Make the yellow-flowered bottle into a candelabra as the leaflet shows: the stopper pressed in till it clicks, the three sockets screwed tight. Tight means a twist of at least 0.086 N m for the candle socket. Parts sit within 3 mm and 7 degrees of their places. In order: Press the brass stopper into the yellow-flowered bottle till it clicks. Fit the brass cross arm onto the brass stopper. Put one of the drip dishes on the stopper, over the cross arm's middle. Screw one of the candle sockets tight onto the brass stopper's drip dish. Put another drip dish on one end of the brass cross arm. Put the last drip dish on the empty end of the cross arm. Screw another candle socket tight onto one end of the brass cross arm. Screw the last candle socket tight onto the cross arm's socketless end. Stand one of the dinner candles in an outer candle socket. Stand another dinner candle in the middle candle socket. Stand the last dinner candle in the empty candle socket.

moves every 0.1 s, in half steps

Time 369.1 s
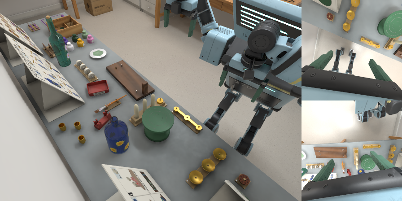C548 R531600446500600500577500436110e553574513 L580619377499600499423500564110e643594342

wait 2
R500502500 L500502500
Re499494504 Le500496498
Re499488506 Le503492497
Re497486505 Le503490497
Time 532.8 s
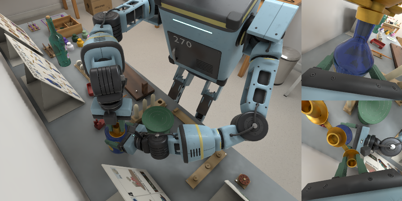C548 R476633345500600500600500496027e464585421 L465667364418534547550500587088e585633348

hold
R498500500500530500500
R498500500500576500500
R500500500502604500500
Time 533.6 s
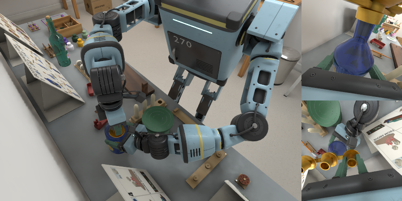C548 R476633345500600499530499405027e463585421 L465667364418534547550500587088e585632348

R500500502504614501500
R500502502504614499500
R500502502504614499500
R499502504504614501500
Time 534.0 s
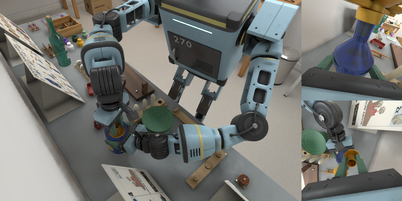C548 R476633345500600499447499415027e464585421 L465667364418534546550500587088e585632348

R499502504504614501500
R499502504504614499500
R499502504504612499500
R499502504504612499500
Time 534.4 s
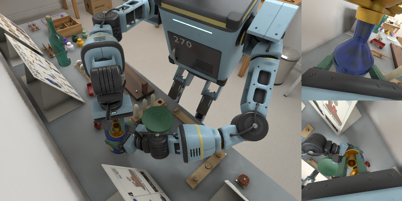C548 R476633345499600499401499483027e463585421 L465666364418534546549500587088e586632348

R501502504504614499500
R501502504504614499500
R501502502504614499500
R501502502504614499500
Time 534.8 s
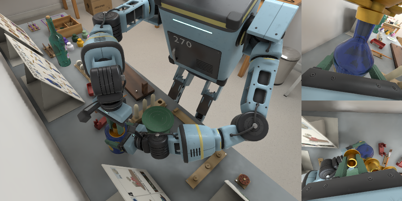C548 R476633345499600499423500564027e464585421 L465667364418534546549500587088e586632348

R501502504502614499500
R501502504502614499500
R501502502504612499500
R501502502504612499500
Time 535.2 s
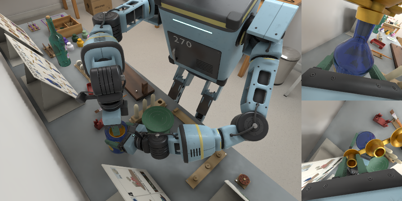C548 R476633345500600499498501600027e464585421 L465667364418534546549500587088e586633348

R501502502502614499500
R500502502502600499500
R500502502504574499500
R501502502502546499500
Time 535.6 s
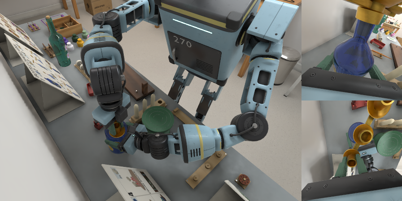C548 R476633345500600499559501581027e463585421 L465667364418534546550500587088e586633348

hold
hold
R500500500500500500500
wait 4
R500500500500500500514
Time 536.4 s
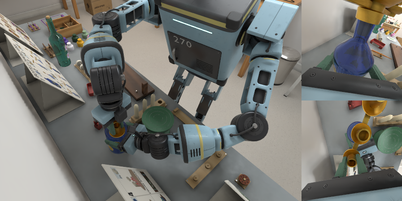C548 R476633345500600499562501578027e463585422 L465667364418534546550500587088e586633348

hold
hold
hold
R500492500
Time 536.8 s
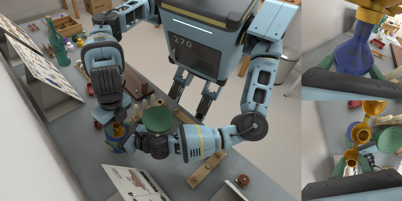C548 R476633345500600499562501578041e463585422 L465667364418534546550500587088e586633348

R502478500502500499500
R501456502
R502430507500498500500
R504424524500492500500
